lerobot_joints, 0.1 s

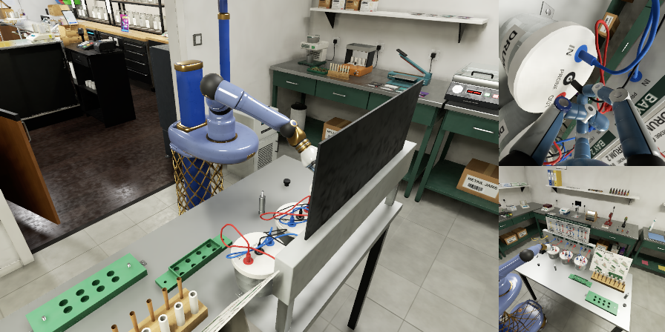R joints -125 -57 -113 108 -126 31 90, 698 -53 156, 79 3 -61, 62 -6 79, 16, tips 0 28 101, 8 5 143, -9 6 144. Torso joints 580. Base. Camera 1104 -984 794, -56 65 -51, 75 66 2
{"j1.pos": -124.8, "j2.pos": -56.8, "j3.pos": -113.3, "j4.pos": 108.4, "j5.pos": -125.5, "j6.pos": 31.2, "j7.pos": 89.5, "grip.pos": 11, "thumb_x.pos": 0.0, "thumb_y.pos": 27.8, "thumb_z.pos": 101.3, "index_x.pos": 8.2, "index_y.pos": 5.2, "index_z.pos": 143.4, "middle_x.pos": -8.6, "middle_y.pos": 5.8, "middle_z.pos": 143.7, "t1.pos": 579.9, "forward.pos": 0.0, "left.pos": 0.0, "turn_left.pos": 0.0}

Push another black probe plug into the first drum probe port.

{"j1.pos": -124.9, "j2.pos": -56.9, "j3.pos": -113.3, "j4.pos": 108.3, "j5.pos": -125.5, "j6.pos": 31.2, "j7.pos": 89.5, "grip.pos": 0, "thumb_x.pos": 0.0, "thumb_y.pos": 27.6, "thumb_z.pos": 100.7, "index_x.pos": 1.1, "index_y.pos": 3.9, "index_z.pos": 140.0, "middle_x.pos": -1.5, "middle_y.pos": 4.9, "middle_z.pos": 140.3, "t1.pos": 580.0, "forward.pos": 0.1, "left.pos": 0.0, "turn_left.pos": 0.0}
